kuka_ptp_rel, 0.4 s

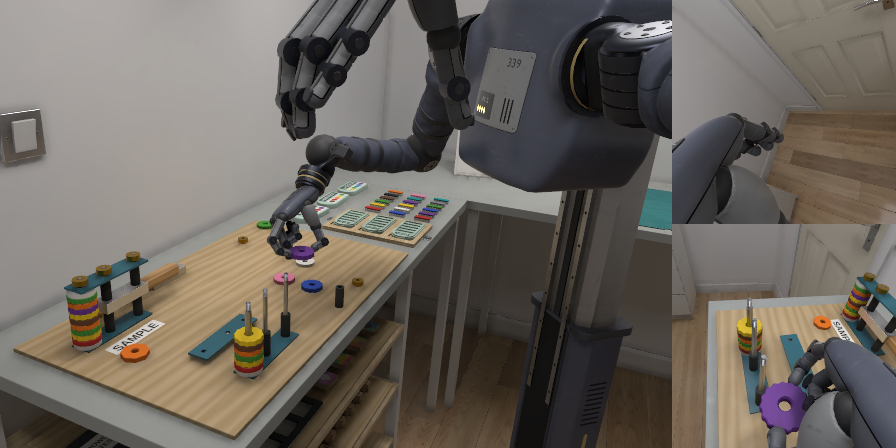R joints -14 41 -6 126 54 -58 18, 379 -180 994, -13 45 -88, 96 26 0, 27, tips 16 18 107, 16 75 107, 6 45 63, -10 42 56, -22 42 51. L joints 70 74 -30 107 79 -98 25, 480 414 1362, 0 0 -100, -100 0 0, 96, tips 15 12 123, 21 -106 124, 4 -106 125, -13 -107 122, -28 -104 102. Torso joints 871. Camera 623 767 1423, -29 -89 -35, -96 29 4

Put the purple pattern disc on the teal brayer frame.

R: PTP_REL {A1 14.33, A2 -15.48, A3 -10.48, A4 0.21, A5 -24.33, A6 -13.49, A7 19.53}
R: GRIP(11.4)
